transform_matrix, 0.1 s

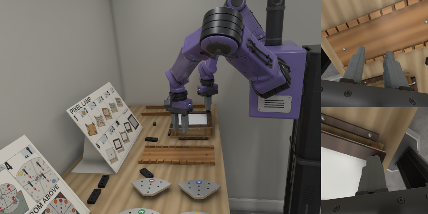R 331 -144 89, 1 0 -100, -76 -65 -1, 0. L 379 220 130, 0 0 -100, 94 -34 0, 34. Base. Camera 123 1061 531, 35 -88 -33, -94 -34 -8
right matrix: 0.645 -0.764 0.007 0.331 -0.764 -0.645 0.000 -0.144 0.004 -0.005 -1.000 0.089; gripper: 0.000
left matrix: 0.342 0.940 0.005 0.379 0.940 -0.342 -0.001 0.220 0.001 0.005 -1.000 0.130; gripper: 0.034
base: 0.000 0.000 0.000

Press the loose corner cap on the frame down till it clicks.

right matrix: 0.645 -0.764 -0.001 0.331 -0.764 -0.645 0.002 -0.144 -0.002 -0.001 -1.000 0.077
left matrix: 0.342 0.940 0.002 0.381 0.940 -0.342 0.000 0.220 0.001 0.002 -1.000 0.129
